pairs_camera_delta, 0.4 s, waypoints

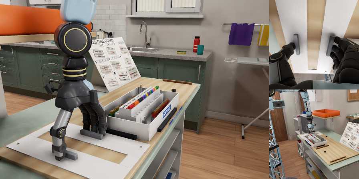R -158 139 622, -2 96 29, 43 -26 86, 122, tips 0 -75 176, 30 71 178, 0 71 178, -30 70 178. Camera 352, 2 -96 -29

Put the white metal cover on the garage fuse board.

position x=+3 y=-52 z=-13 rotation rx=+0.0 ry=-1.2 rz=-0.3 grip=-14 thumb thumb_x=+0 thumb_y=+27 thumb_z=+1 index index_x=+0 index_y=-16 index_z=+1 middle middle_x=+0 middle_y=-16 middle_z=+1 ring ring_x=+0 ring_y=-16 ring_z=+1
